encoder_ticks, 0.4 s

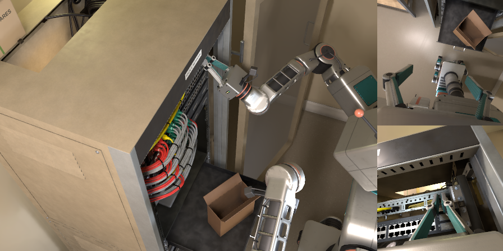R joints 126 28 -101 99 12 -87 -51, 747 -130 739, 82 0 58, 0 -100 0, 8. L joints 134 45 -75 119 -102 141 -150, 356 218 468, 0 0 -100, 0 -100 0, 144. Torso joints 210. Camera 319 782 1645, 29 -54 -79, -91 -41 -6
3485,2367,900,3173,2182,1059,1470,8,3568,2560,1197,3399,889,3655,343,144,210

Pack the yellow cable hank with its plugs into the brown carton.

3488,2368,899,3168,2183,1070,1467,3,3568,2561,1196,3398,888,3655,342,144,210
